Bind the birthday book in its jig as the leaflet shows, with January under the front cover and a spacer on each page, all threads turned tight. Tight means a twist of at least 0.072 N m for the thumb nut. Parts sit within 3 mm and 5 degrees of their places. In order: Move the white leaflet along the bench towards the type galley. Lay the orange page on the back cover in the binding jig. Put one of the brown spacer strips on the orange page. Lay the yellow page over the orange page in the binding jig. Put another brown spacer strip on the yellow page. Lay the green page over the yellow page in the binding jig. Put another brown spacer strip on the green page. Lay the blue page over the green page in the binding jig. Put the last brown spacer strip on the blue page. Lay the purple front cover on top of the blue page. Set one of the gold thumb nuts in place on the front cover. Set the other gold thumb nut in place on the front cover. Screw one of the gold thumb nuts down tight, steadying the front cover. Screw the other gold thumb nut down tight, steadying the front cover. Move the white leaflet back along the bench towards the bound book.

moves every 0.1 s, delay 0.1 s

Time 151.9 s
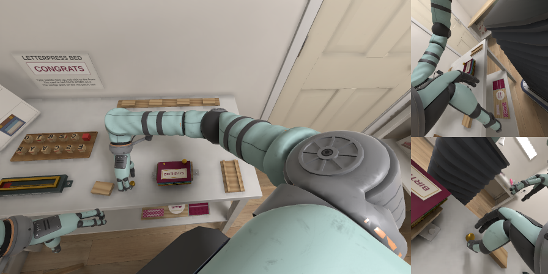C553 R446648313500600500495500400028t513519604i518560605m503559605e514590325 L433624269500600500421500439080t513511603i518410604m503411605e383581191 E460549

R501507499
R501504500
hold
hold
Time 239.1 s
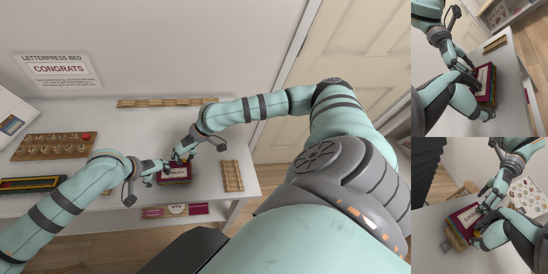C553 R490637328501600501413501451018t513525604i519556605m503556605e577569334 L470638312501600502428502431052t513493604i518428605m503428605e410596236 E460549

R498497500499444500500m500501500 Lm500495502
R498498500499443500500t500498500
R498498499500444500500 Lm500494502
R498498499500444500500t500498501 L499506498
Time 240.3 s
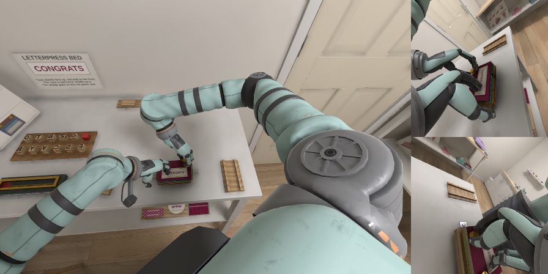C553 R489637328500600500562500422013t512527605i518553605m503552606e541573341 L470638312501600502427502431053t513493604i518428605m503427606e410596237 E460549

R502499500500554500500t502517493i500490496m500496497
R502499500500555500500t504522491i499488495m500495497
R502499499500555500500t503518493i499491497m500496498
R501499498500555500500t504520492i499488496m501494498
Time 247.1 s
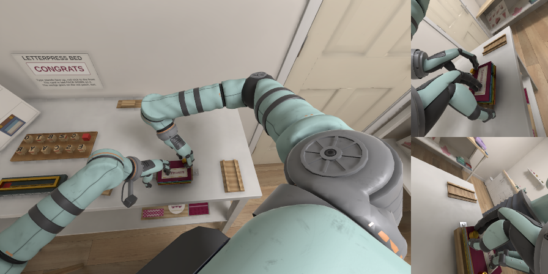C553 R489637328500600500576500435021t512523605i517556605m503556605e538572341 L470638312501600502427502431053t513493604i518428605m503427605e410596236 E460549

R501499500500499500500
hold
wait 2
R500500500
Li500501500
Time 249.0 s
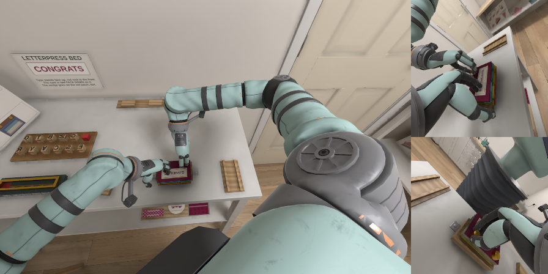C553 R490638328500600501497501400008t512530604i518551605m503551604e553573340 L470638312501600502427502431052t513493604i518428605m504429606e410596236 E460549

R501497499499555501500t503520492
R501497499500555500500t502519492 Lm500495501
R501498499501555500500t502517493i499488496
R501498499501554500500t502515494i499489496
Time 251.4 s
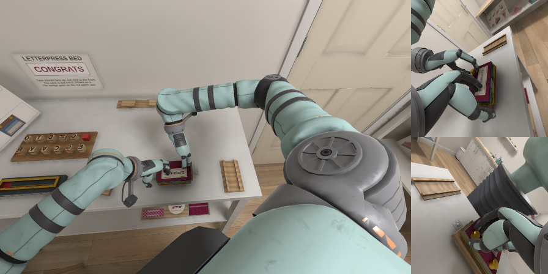C553 R490638328499600500551500414021t512522605i518556606m503556605e544573341 L470638312501600502427502431052t513493604i518428605m503428605e410596236 E460549

R499498499500463499500t500506500i500494500m500495500
R499499500500487499500
R501499500501516500500t500503499i500497499m500499499
R502499500501540500500t501510497i499492497m501498499
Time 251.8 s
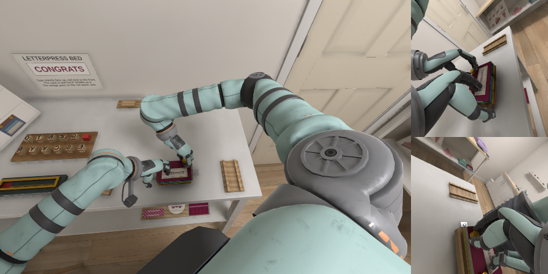C553 R490638329500600500567500426013t512527605i518552606m503552605e540573341 L470638312501600502427502431053t513493604i518428605m503427605e410596237 E460549

R501499500500551500500i499493497
R501499500499554500500t501508497i499495498
R501498499499555501500t502512496i499492497m500497498
R501498499500555501500t502515495i499490497m500495498 Li500499500
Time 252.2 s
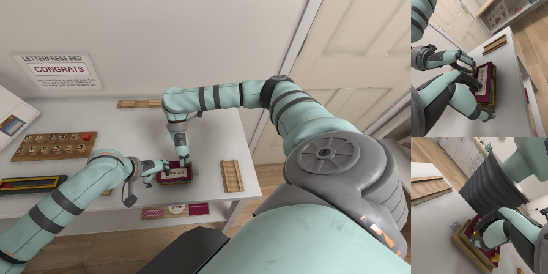C553 R490638328500600500493500400011t512529604i518551605m504552605e556573339 L470638312501600502427502431052t513493604i518428605m503428605e410596236 E460549

R501499499500554500500t503518493i499488495m500494497
R501499499500554500500t503521491i499485494m500493497
R501498499500555501500t503521490i500484493
R501499499501555501500t503520491
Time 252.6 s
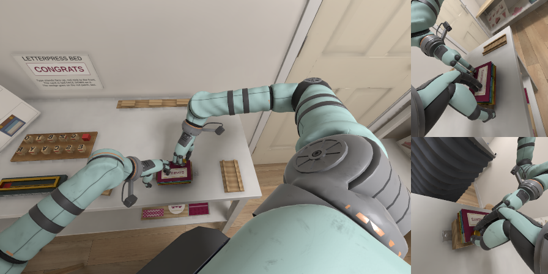C553 R490638328501600500421501439008t513531603i517551605m503552604e574570335 L469638312501600502427502431053t513493604i518428605m503428605e410596237 E460549

R501499499501552500500t502519492
R500498497500550501500t502517493i498485494e521511485 Lm501495503
R499499497500550501500
R499498498500553501500t503516494i497488496e509545476
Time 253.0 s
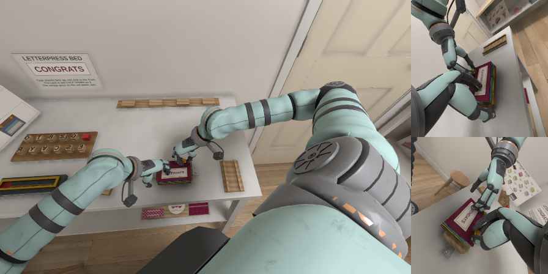C553 R490638327501600499401501512007t512531603i520549604m503552605e583574328 L470638312501600502427502431052t513493604i518428605m504428605e410596237 E460549

R500497500501541501500t504515494i497490496 Lm500494502
R500497501501519501500t504514495
R500498501501505500500t502512495i498490496m501493497
Rt501511496
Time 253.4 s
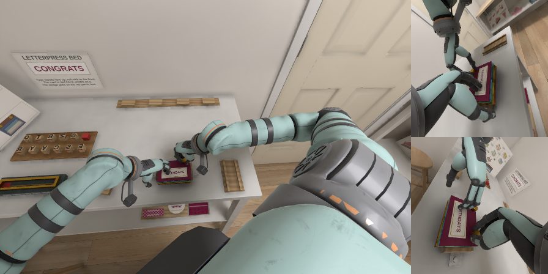C553 R490637327500600499412500548008t514531603i518550605m503552605e584584323 L470638312501600502427502431053t513493604i518428605m504428606e410596237 E460549

Rt500510496i499491496m501495497
Rt500505499i499496499m500497499
R501498500501498499500t500501500i499500500m499500500
R502499500501484499500t500499500i500501500m500501500
R502499500500462499500t500499500i500501500m500502500
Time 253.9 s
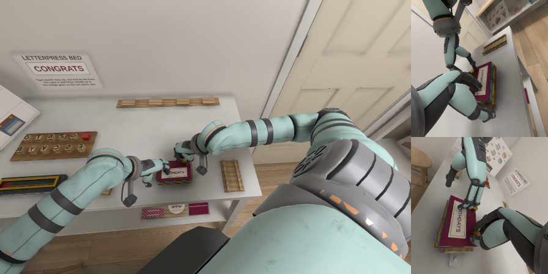C553 R490637327500600499410500544010t514530604i518552606m502553605e584581325 L470638312501600502428502431053t513493604i518428605m504428606e410596237 E460549

R502499501500450500500t500498500i500501500m500502500 Lm500495501
R501499502500449500500t500496500i500502500m500502500
R500498503500449500500t500497500i500502500
R500498502500447500500i500502499m501502499 Lm499494502
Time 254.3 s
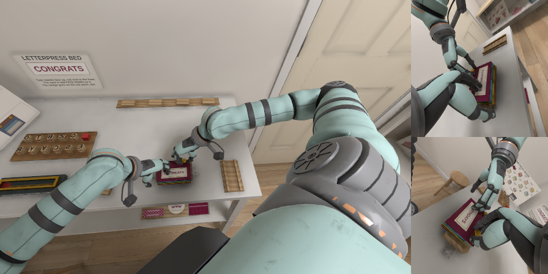C553 R490638328501600500403501475015t514527604i518555606m502556605e578567333 L469638312501600502428502431052t513493604i518428605m504428605e410596237 E460549

R499498500499444501500m500500499
R499498500499443501500m500499500 Li500501500
R498498499500444500500t500498500 L500506498
R498498499500444499500t499497501
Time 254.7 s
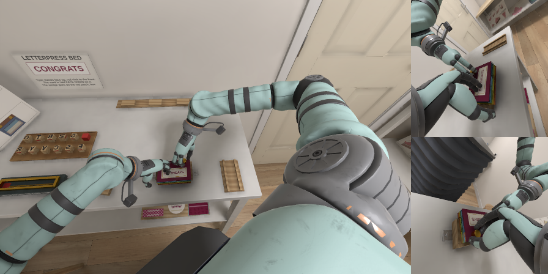C553 R490637328500600500444500417017t514526604i518556605m503556604e568571337 L470638312501600502427502431053t513493604i518428605m503428605e409596237 E460549

R499498500500444499500i500500501m501500501
R499499500500444500500t499498501
R499499499501444500500 Lm500494502
R499499499501444499500t500499500i499500500
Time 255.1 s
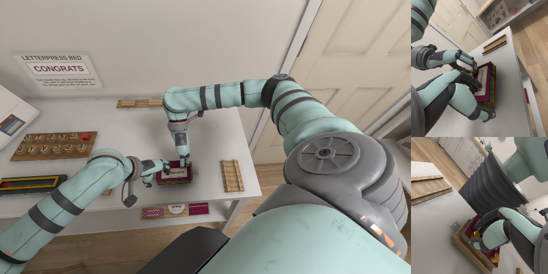C553 R490637328499600499534500406020t513523605i518556606m503556606e546573341 L470638312501600502427502431053t513493604i518428605m503428605e410596236 E460549

R499498500501454499500t500505500i499494500m500494500
R499498500501477499500t500508498i499494499m500497499 Lm501494502
R500499500500504499500t500502500i500498500 L500506499
R501499500500532500500t500503499i500496499m500498499
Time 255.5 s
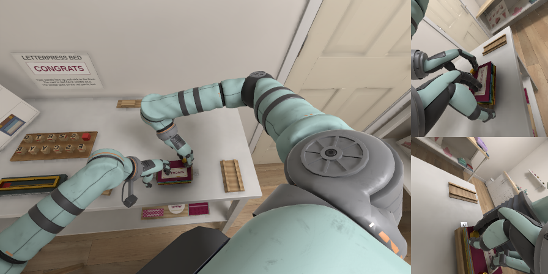C553 R490637328500600500574500433013t513527604i517553606m504552605e539572341 L470638312501600502427502431053t513493604i518428605m503427605e410596237 E460549

R502499500500549500500t501513496i500490497m500495499 Li500501500
R502499500500554500500t503524490i499483493m500491497
R502499500500555500500t504528487i499481492m500490496
R502499500500555500500t504525489i499483493m500492496
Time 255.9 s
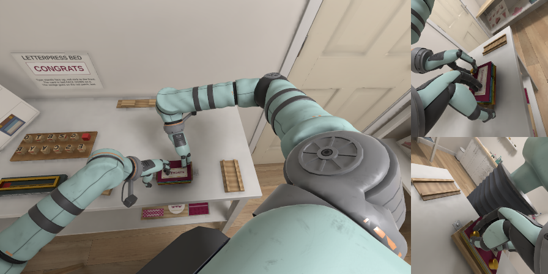C553 R490637328501600500512500401009t512529604i518550605m503550605e554573340 L470638312501600502427502431052t513493604i518428605m504428605e410596236 E460549

R502499499500554501500t504523490i499484493
R501498499500555501500t504519492i498487495m501493497
R501498499500555501500t504516494i498490496m501494498
R501499500501555500500t503513496i499491497m501494498
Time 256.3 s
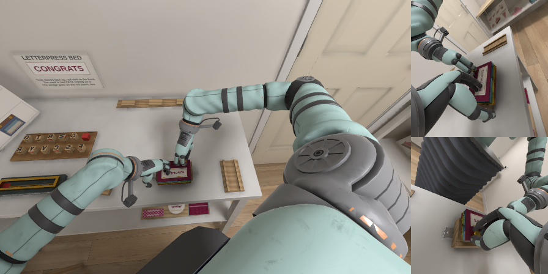C553 R490638328501600500434501425008t512530603i518550605m502551605e573570335 L470638312501600502428502431052t513493604i518428605m504428605e410596236 E460549

R501499499501554500500t502511497i499491497m501495498
R501499498500550501500t501508498i499491497e522500488
R500499497499548501500t500506498i498492497e520523481
R500500498500551501500t500504498i498493497m501496498
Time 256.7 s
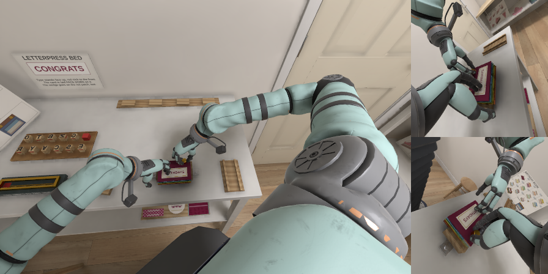C553 R490638328502600500400501493008t513530604i519551605m503551605e583572330 L470638312501600502428502431053t513493604i518428605m504427605e410596237 E460549

R500499499501549501500t500503499i499496499m501497499
R501498500501530501500t500501500i500499500m500499500
R501499500501505501500t501500500i501500500m499500500
R501500500501475500500t500499500i501501500m500501500 Li500500501
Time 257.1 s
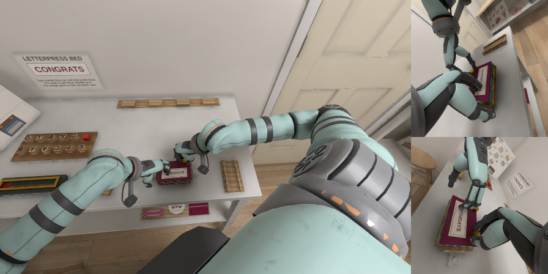C553 R490638328500600499411500545011t513529604i518552606m503552606e584582324 L470638312501600502428502431052t513493604i518428605m504428605e410596237 E460549

R502500500500454499500t500498500i500502500m500502500
R502499501500449500500t500497500i500502500m500502500 Li500499500
R501498503500450500500t500496500i500504500m500503499e483477518 Lm500494502
R500498503500449500500m500503499 L500507498
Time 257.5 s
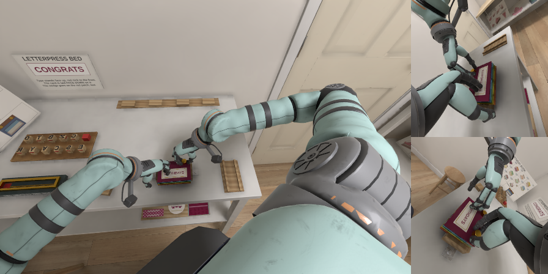C553 R490638328501600500401501483015t513527604i519555606m502555606e579568333 L469638312501600502428502431052t513493604i518429606m504428605e410596237 E460549

R499498501499446501500
R499497500499444501500t500498500m500501500
R499498500499444500500i499500499m501499500 L500506499
R498499500500445499500
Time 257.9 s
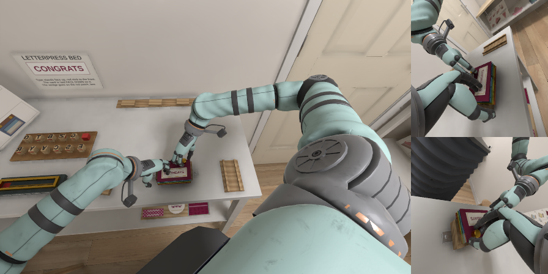C553 R490637328499600500444500417020t513524604i519557606m502558605e566571338 L470638312501600502428502431052t513493604i518428605m503428605e409596236 E460549

R498498499500445499500t500498501i499499500
R499498499501444499500
R499499500501444499500 Lm499493502
R499499500501444499500
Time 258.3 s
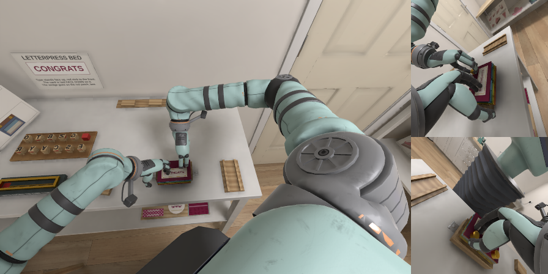C553 R490637328499600499525500403022t513522605i518556605m503556605e547573341 L470638312501600502427502431052t513493604i518428605m504428605e410596237 E460549

R499499500501447499500
R500499500501466499500
R500499500501487500500
R500499500501497500500
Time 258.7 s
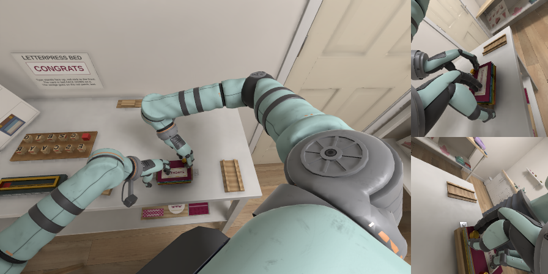C553 R490637328500600499576500435022t513522605i518556606m503556605e538572341 L470638312501600502427502431053t513493604i518428605m503428605e410596237 E460549

L500506499
Rt500503500i500497500m500498501
Rt500506500i500494500m500496501
R500499500500504500500m500495500
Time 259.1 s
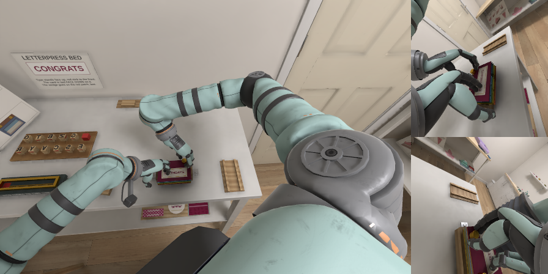C553 R489637328500600500576500436020t513523605i518555606m503556606e538572341 L470638312501600502427502431053t513493604i518428605m503428605e410596237 E460549

R501499500500522500500t500504499i500497499m500498499 Lm500494502
R501499500500542500500t501510496i499493497m500497498
R501499500500552500500
R502499500500555501500t501510497i499493498m500498499
